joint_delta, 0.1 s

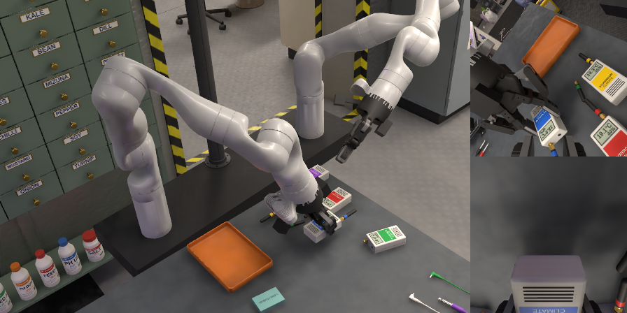R joints -23 39 -52 89 10 54 59, 543 -144 58, 3 39 -92, -99 12 2, 44. L joints -31 62 -93 95 31 42 92, 500 -11 165, 0 -82 -57, -60 46 -66, 24. Camera 1183 -836 971, -65 47 -60, 65 76 -10

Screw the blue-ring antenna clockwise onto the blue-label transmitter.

R540498534500527489466490 L498474529497443492394500
